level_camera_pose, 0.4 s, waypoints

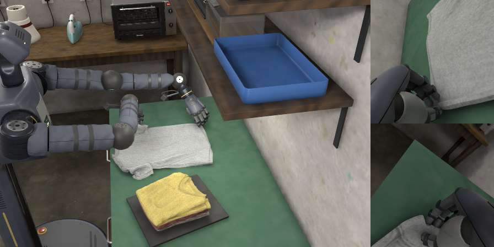R -271 1038 1508, 0 100 0, -5 0 100, 12, tips 15 31 124, 21 58 126, 4 59 126, -12 59 122, -28 61 109. L 43 1039 1531, 29 95 8, -45 6 89, 7, tips 15 -36 125, 21 -60 126, 4 -56 126, -13 -56 122, -28 -60 109. Base. Camera 1856, -1 56 83, 100 2 0
R432760627500600500495500600012t500500500i500500500m500500500r500500500l500500500 L511760633529595508455506589007t500500500i500500500m500500500r500500500l500500500 B500500500

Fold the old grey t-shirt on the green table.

R433760626500600501494499600000t499508500i500489499m500491500r500492500l500492500 L511761632528596508455505589000t500491500i500511499m500509500r500509500l500508500
